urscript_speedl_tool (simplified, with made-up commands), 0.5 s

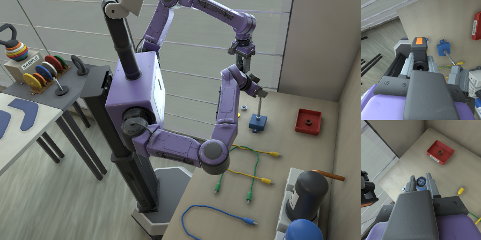R 240 768 850, 64 70 30, 42 0 -91, 29. L 182 732 994, 0 100 0, 60 0 -80, 35. Base. Camera 1838, -10 72 69, 99 14 0

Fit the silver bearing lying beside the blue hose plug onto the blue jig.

right: speedl(in_tool([-0.025, 0.001, 0.023, 0.00, 0.00, 0.00]), a=5)
right: rq_move(227)
left: speedl(in_tool([0.000, 0.000, 0.000, 0.00, 0.00, 0.00]), a=5)
left: rq_move(228)
set_base([0.000, 0.000, 0.000])
